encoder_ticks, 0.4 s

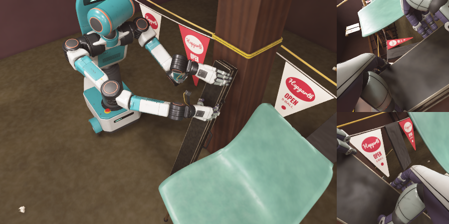R joints 103 -3 -80 40 132 -42 16, 736 252 633, -49 79 -37, 87 46 -17, 69, tips 15 4 122, 21 84 122, 4 92 123, -13 92 119, -28 92 103. L joints 76 13 -20 103 -38 -106 -36, 705 321 754, -5 91 -41, -100 -5 2, 93, tips 18 13 121, 22 -106 118, 5 -102 123, -12 -107 119, -28 -104 97. Torso joints 23. Camera 1444 -438 1583, -59 37 -72, 55 83 -3
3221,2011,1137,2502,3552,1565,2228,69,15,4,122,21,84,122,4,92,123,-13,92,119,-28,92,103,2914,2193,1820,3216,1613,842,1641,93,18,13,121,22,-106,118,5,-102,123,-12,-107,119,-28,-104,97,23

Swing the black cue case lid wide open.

3221,2015,1136,2509,3553,1567,2230,69,15,4,122,22,82,123,4,92,123,-12,92,119,-28,91,103,2875,2191,1849,3287,1642,895,1610,86,12,-10,123,20,-90,122,4,-92,124,-12,-100,121,-28,-103,97,23
